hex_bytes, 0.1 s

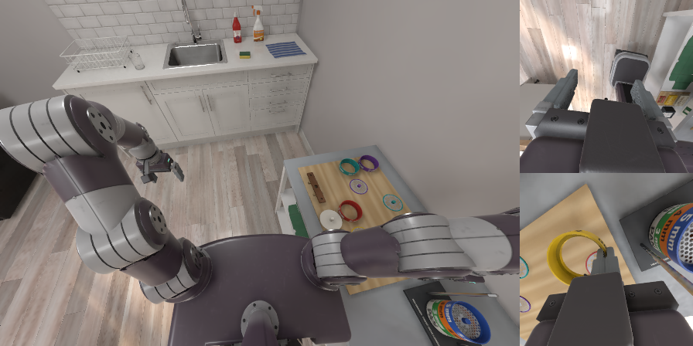R 645 700 61, 22 98 -1, -10 2 -100, 4. L -358 572 357, 0 100 0, 100 0 6, 94. Base. Camera 804, 0 83 55, 100 0 0

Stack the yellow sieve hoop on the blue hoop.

71086D7767E88028A8FFF800800800800800800000800800800
